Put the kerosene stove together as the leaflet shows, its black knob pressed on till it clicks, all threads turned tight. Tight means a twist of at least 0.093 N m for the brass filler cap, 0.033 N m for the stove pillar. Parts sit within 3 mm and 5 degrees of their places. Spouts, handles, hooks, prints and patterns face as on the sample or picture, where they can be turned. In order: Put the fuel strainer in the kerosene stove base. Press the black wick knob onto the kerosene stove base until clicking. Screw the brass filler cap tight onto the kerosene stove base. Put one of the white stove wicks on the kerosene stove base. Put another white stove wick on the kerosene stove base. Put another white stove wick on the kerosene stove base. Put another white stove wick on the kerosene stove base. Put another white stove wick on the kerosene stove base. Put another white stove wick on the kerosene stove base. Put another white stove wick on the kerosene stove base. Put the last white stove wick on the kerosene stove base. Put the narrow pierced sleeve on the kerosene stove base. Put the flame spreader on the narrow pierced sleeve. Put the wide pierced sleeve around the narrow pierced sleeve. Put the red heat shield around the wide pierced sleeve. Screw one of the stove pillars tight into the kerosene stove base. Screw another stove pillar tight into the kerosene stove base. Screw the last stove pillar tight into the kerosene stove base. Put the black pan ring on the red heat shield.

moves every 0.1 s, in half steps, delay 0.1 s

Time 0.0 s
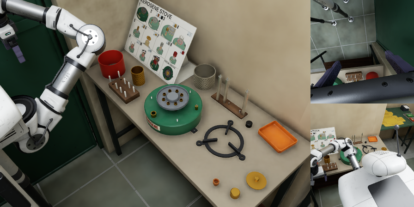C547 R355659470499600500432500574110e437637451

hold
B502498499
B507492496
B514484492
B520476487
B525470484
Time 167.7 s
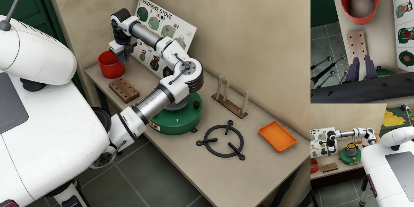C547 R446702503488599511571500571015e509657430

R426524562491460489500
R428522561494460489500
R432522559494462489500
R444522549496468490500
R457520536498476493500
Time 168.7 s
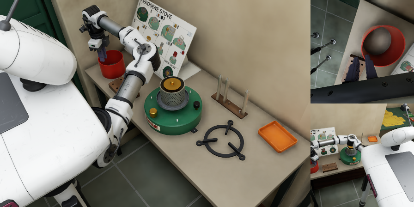C547 R422713523499600500531501595015e480661454

R500500500
R500502500
R500510500
R500522500
R501536499
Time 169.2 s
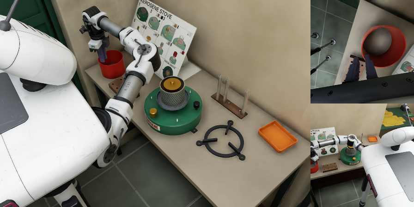C547 R422715523499600500531500595015e480662454

R501544499
R500538500
R500528500
R500516500
hold
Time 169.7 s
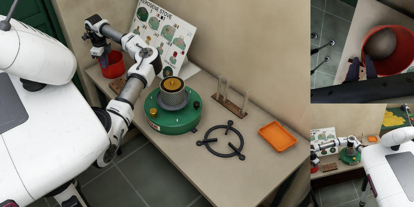C547 R422724523499600500531500595015e481666454

hold
R500498500500500500484
hold
hold
hold
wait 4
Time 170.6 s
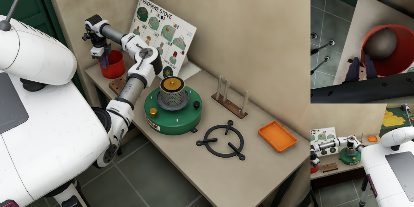C547 R422723523499600500531500595003e481666454

hold
hold
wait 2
R500488500
R503474497
R514454486
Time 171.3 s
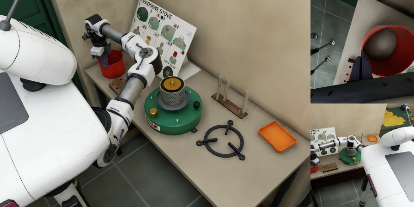C547 R422721523499600499531501595003e481665454

R528438471503500500500
R546436452
R558444437
R565450432e568478444
R565450432
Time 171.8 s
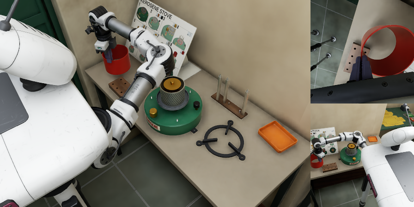C547 R437705508499600501531499595003e496657442

R565450432
R565448429
R565448429
R565448432
R565450432
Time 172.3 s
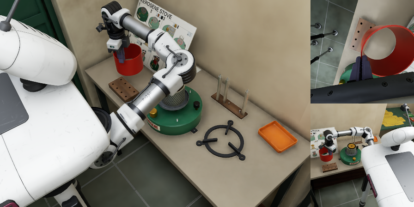C547 R454691489499600501531499595003e512651423

R564450431
R564448431
R567448431
R567450431
R567452431
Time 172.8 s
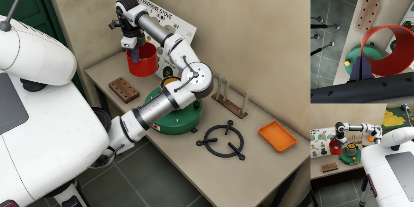C547 R470679472499600501531499595003e521648401

R568458429e515478406
R571466427e512482401
R572476425e512498404
R571486427e504492398
R561492437e497492411
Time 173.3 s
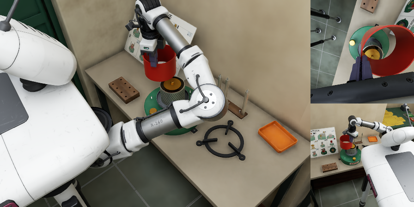C547 R491671451499600501531499595003e525645375

R547496448e499506435
R529508470e499506460
R512516487e497498475
R503512497e497496489
Re497496497
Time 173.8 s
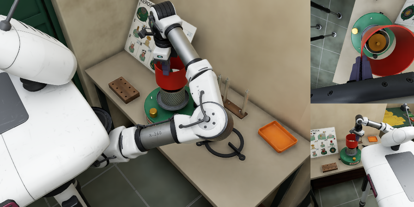C547 R496673445499600500531500595003e524645364

R500500500500500500500
hold
R500502500
R500512500
R500524500503500500500
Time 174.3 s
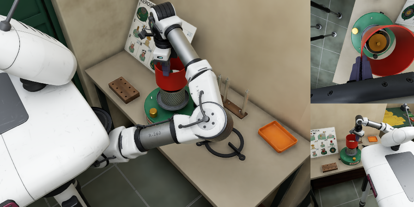C547 R496675445499600500531500595003e524645364

R500542500
R500558500
R499564501501500499500
R499564501
R500558500
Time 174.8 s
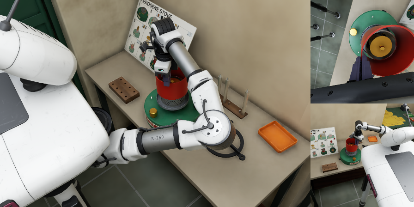C547 R496690445500600501531499595003e527653362

R500550500
R500536500
R500522500
R501514499
R500512500500500500513
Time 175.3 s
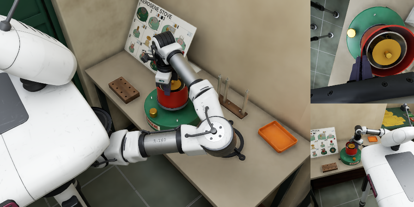C547 R497699445500600501531499595003e528657361

hold
hold
R500500500
hold
hold
R500490500
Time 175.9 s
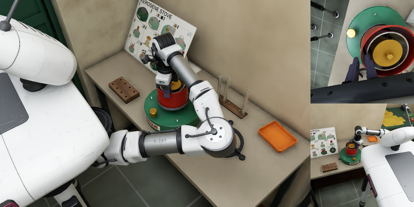C547 R496700445500600501531499595016e528658361

R503478500
R513468507500498500500
R526466514500498500510
R547478526500496500500
R567492537500494500500e495476514
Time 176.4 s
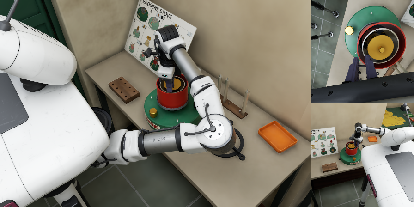C547 R502693448500600502529499596021e527655363

R581500545499492501500e495474520
R587500548500492500500
R589504546499492499500
R589506546499492499500
R589506549501492499500
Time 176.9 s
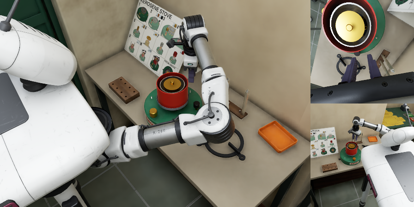C547 R528693462499600500521500598026e528654372

R589506549501492499500
R587506548501492499500
R584508545499492499500
R571510538499494499500
R554514530501496499500
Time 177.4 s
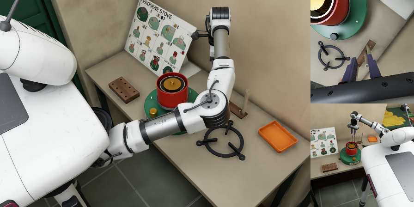C547 R548695473499600500515500599026e527656387

R533518518501496499500
R514520508
R503514503
hold
hold
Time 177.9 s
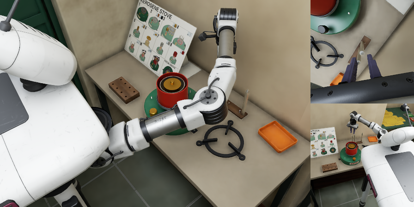C547 R552698475500600501514500599026e528658390

hold
R500510500
R500524500
R501536499
R500542497
R499544499
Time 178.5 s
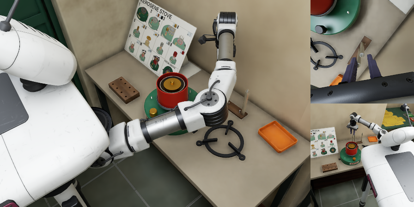C547 R552704475500600500514500599026e529662389

R500544500
R500536500
R500526500
R500514500
hold
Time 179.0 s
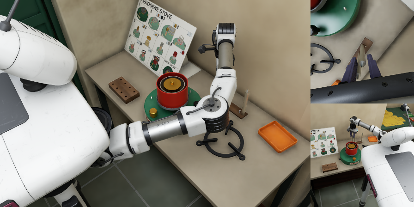C547 R552714475500600500514500599026e529666388

hold
R500500500500500500482
hold
hold
hold
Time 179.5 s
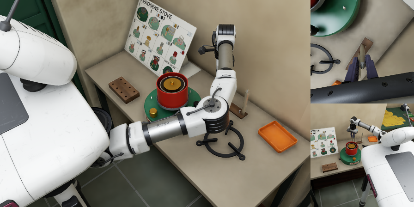C547 R552714475500600500514500599014e529666388

hold
hold
R499488501
R499472501
R500446500
R501424499
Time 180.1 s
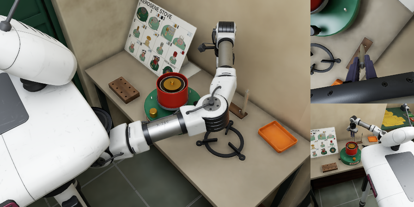C547 R552708475500600501514500599014e529663388

R500406500
R500400500
R497398500
R494402500500496500500
R480422498500484500500
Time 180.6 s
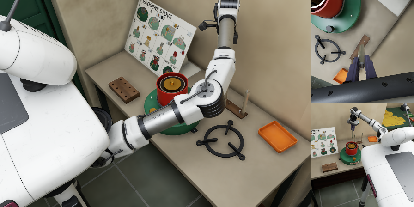C547 R551681475499600501513499599014e524650392

R465442496500470500500
R443462495500454500500
R424474496500440500500
R409478493500428500500
R402476492499422501500
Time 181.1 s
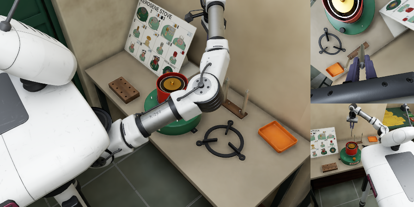C547 R532670474500600501459499591014e523645389

R399476492499420501500
R398478493500420500500e493480493
R398482493500418500500e491478497
R397484492499418501500e495492511
R395492493499420501500e499508521
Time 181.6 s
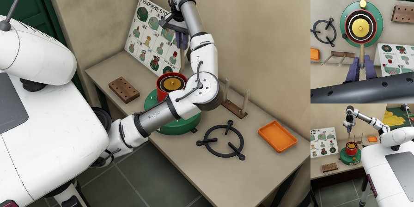C547 R507665471500600501410500544014e522642389

R397500495499420501500e501514528
R404508493499424501500e501518531
R412514493499432501500e501520531
R429526496501446501500e502522527
R449538498501460501500
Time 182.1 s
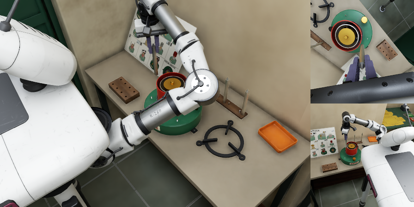C547 R481669470500600501403500476014e522647397

R472550498499476501500
R487558499499490501500e507514493
R497562500e507502479
R500560500500500500500e508508483
R500548500e507516493
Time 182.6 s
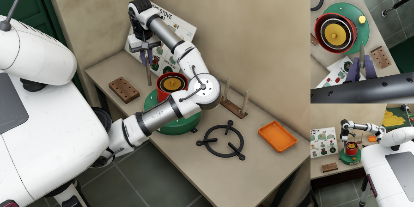C547 R478685470499600500405499469014e524651395

R500534500
R500516500
hold
hold
R500512500
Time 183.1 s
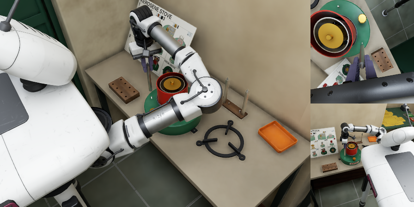C547 R478688470499600500405499469014e525653395

R500526500
R501540499
R500544500
R500534500
R500522500
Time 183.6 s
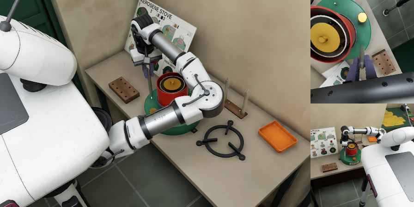C547 R478698470499600500405499469014e526658395

R500516500
R500512500501504499500
R500506500501526499500
R503502500500554500500
R501502501500580500500
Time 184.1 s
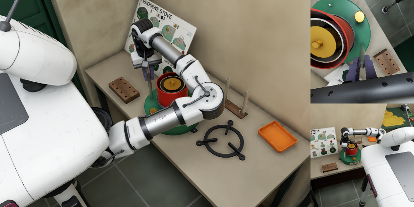C547 R478700470500600500401500488014e526657394

R500502500500600500500
R501502499501608499500e490456485
R501502499501608499500
R500502500500606500500e493476493
R500502500500606500500e497492497
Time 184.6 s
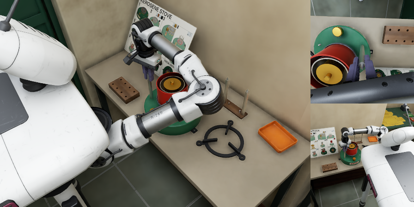C547 R478700470499600500442500582014e524648391

R500502500500608500500e497490497
R500502500500608500500e500500500
R500502500500608500500e500500500
R500502500500608500500e501506501
R500504500500608500500e501502499
